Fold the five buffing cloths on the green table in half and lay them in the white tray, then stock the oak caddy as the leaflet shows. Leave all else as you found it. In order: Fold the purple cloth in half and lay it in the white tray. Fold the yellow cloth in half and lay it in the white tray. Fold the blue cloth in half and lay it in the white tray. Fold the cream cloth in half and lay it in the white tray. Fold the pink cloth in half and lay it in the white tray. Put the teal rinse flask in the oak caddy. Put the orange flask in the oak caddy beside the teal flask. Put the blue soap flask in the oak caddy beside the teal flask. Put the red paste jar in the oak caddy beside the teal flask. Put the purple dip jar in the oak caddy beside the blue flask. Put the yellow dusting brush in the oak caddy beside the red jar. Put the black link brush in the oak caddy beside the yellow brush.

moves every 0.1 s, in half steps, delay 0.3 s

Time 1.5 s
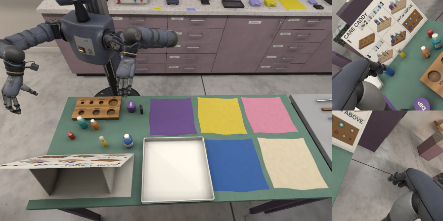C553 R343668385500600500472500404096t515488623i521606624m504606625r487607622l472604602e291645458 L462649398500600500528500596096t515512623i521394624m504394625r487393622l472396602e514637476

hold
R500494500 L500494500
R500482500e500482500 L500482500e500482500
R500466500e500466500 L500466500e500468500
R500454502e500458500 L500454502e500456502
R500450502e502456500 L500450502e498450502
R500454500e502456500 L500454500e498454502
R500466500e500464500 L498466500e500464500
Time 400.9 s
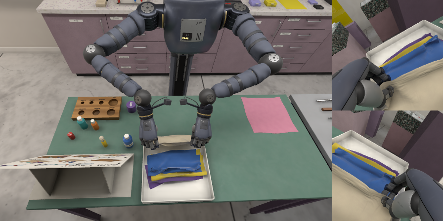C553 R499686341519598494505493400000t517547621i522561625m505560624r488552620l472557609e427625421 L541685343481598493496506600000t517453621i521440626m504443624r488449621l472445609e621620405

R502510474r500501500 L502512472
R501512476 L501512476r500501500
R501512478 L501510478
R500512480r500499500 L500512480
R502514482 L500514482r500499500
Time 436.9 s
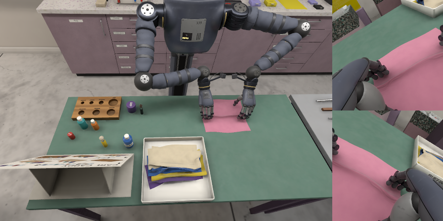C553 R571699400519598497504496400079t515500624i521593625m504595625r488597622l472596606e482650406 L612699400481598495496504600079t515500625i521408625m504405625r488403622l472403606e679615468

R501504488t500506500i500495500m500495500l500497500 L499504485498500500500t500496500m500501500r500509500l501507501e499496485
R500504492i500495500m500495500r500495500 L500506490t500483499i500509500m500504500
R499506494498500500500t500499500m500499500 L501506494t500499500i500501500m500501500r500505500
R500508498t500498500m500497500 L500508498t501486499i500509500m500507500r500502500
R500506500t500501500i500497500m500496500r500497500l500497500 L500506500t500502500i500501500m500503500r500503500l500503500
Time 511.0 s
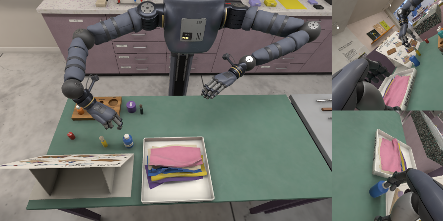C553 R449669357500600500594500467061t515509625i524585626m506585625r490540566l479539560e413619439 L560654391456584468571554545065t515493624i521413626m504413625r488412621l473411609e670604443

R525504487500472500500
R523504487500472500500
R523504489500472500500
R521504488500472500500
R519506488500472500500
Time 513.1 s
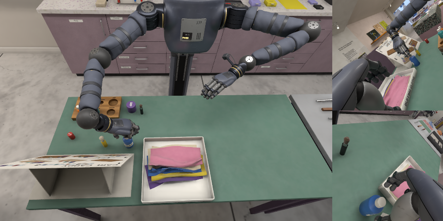C553 R464678349500600500594500534061t515509625i524585626m506585625r490540566l479539560e436624413 L560654391456584468571554545065t515493624i521413626m504413625r488412621l473411609e670604443

R500532500
R500524500
R500514500500498500500
R500506500
hold
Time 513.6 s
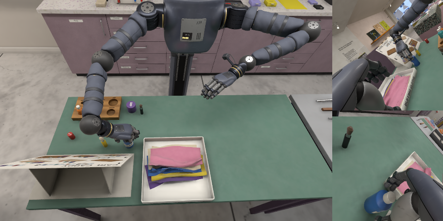C553 R464687348500600500594500534061t515509625i524585626m506585625r490540566l479539560e438628413 L560654391456584468571554545065t515493624i521413626m504413625r488412621l473411609e670604443

hold
hold
Rt500504500i500496500m500495500
hold
Rm500495500
Rt500504500i500495500m500495500
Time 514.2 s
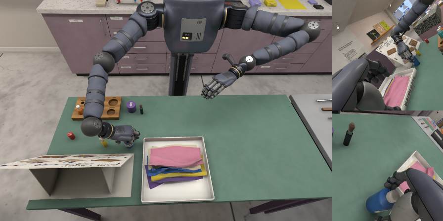C553 R464689348500600500594500535061t515509625i524585626m506585625r490540566l479539560e439629412 L560654391456584468571554545065t515493624i521413626m504413625r488412621l473411609e670604443

Ri500495500m500495500
Rt500504500i500495500m500495500
Rt500504500i500494500m500495500
Rt500504500i500494500m500495500
Rt500505500i500493500m500495500
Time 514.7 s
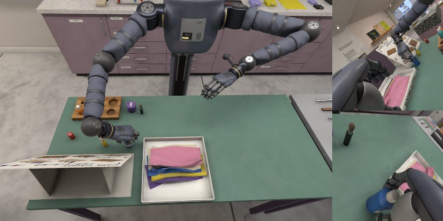C553 R464689348500600500594500535047t515515625i524577626m506577625r490540566l479539560e439629412 L560654391456584468571554545065t515493624i521413626m504413625r488412621l473411609e670604443

Rt500501500i500499500m500495500
Rt501507499i500496499m500497499
Rt501513497i499493498m500495498r500500497l500500498
Rt501519496i499490498m500493497
Rr500500497l501500497
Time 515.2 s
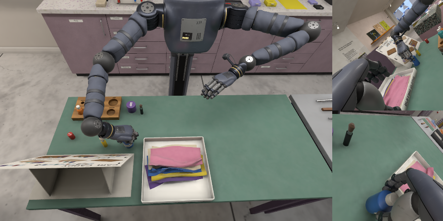C553 R464689348500600500594500535040t515517625i524572626m506571626r490540566l479539560e439629412 L560654391456584468571554545065t515493624i521413626m504413625r488412621l473411609e670604443

Rt501518496i499489497m500491497r500500497l501501497
Rr500500497
Rt502518496r500500497l500500498
Ri498490498r500500497l500500498
hold
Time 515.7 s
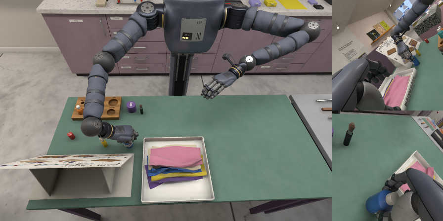C553 R464689348500600500594500535037t515519624i524571625m506571625r490540562l479540556e439629412 L560654391456584468571554545065t515493624i521413626m504413625r488412621l473411609e670604443

R500496500r500501497l500501498
R500492500500502500500
R500484502500504500500
R500474502500506500500r499501499l500501499
R499470504500508500500
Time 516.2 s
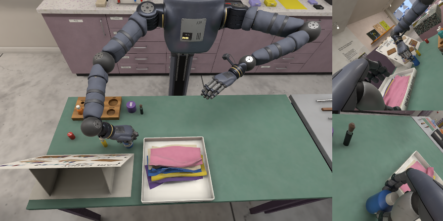C553 R464689348500600500594500535037t515519624i524571625m506571625r490541558l479540553e439629412 L560654391456584468571554545065t515493624i521413626m504413625r488412621l473411609e670604443

R497474505500512500500
R496480507500516500500r500502499l500501499
R494484509500518500500
R493486513500522500500e465490529
R491486514500526500500
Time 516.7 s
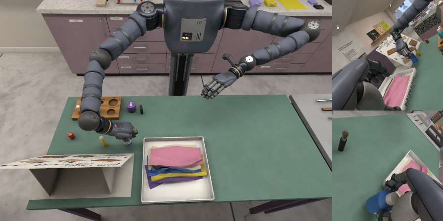C553 R463683349500600500596500527037t515519624i524571625m506571625r490542556l478541551e435627415 L560654391456584468571554545065t515493624i521413626m504413625r488412621l473411609e670604443

R490486516500528500500
R490488518500532498500
R489490520500534498500
R487490520500534500500
R487490520500534500500
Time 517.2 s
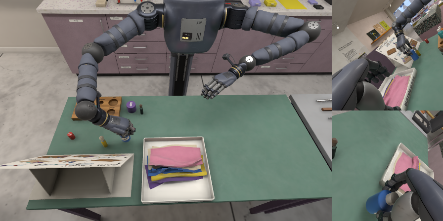C553 R461679353500600500600500503037t515519624i524571625m506571625r490543556l478542551e425625423 L560654391456584468571554545065t515493624i521413626m504413625r488412621l473411609e670604443

R487492522500536500500
R487494522500536500500
R487494522500536500500
R487494522498536500500
R489496522500536500500
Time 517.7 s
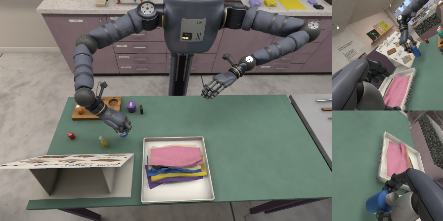C553 R457677358500600501595500470037t515519624i524571625m506571625r490543556l478542551e415623436 L560654391456584468571554545065t515493624i521413626m504413625r488412621l473411609e670604443

R489498520500534500500
R490498518500532500500
R488498518500530500500
R488498518500530500500
R490500518500530500500
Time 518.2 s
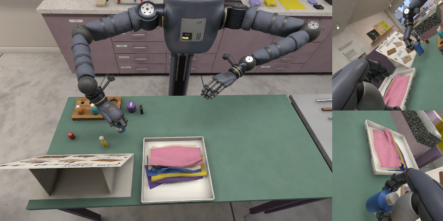C553 R454676364500600500580500440037t515519624i524571625m506571625r490543556l478542551e409618449 L560654391456584468571554545065t515493624i521413626m504413625r488412621l473411609e670604443

R490500518500532500500
R489498520500532500500
R489498520500530500500
R490500518500530500500
R490500518500532500500
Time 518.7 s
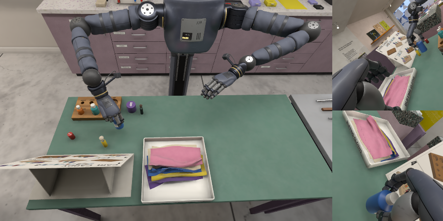C553 R451676369500600500559500419037t515519624i524571625m506571625r490543556l478542551e406614458 L560654391456584468571554545065t515493624i521413626m504413625r488412621l473411609e670604443

R490498518500532500500
R489498520500530500500
R487498520500530500500
R488498518500532500500
R490500518500532500500
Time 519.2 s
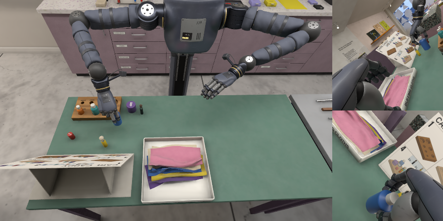C553 R448676374500600500533500405037t515519624i524571625m506571625r490543556l478542551e404610465 L560654391456584468571554545065t515493624i521413626m504413625r488412621l473411609e670604443

R489500520500530500500
R489500520502530500500
R490500518502532500500
R488498518500532500500
R487498520500532500500
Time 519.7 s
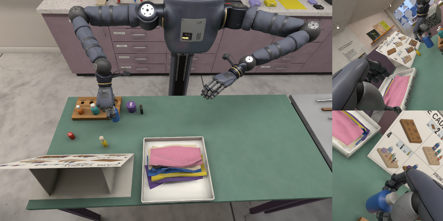C553 R445676379500600500504500400037t515519624i524571625m506571625r490543556l478542551e403607470 L560654391456584468571554545065t515493624i521413626m504413625r488412621l473411609e670604443

R487500520500532500500
R489500520500532500500
R489502522502534500500t503518497
R487504524502536500500
R487504522500536500500
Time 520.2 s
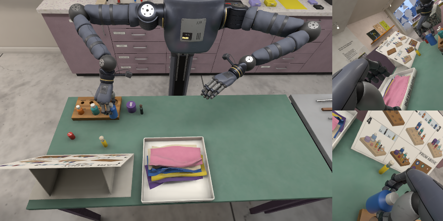C553 R441676384500600500473500404037t515519624i524571625m506571625r490543556l478542551e403605472 L560654391456584468571554545065t515493624i521413626m504413625r488412621l473411609e670604443

R487504522500534502500
R487506520500532502500
R488508518500530500500
R489508514502526500500
R489508512502520500500
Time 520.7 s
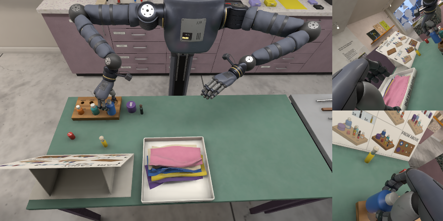C553 R438677390500600500443500418037t516519625i524571625m506571625r490543556l478542551e403605472 L560654391456584468571554545065t515493624i521413626m504413625r488412621l473411609e670604443

R490510508502514498500
R492512507503510497500t501519496m500492498
R495512503503508497500
R496508501502504498500
R498504500502500498500
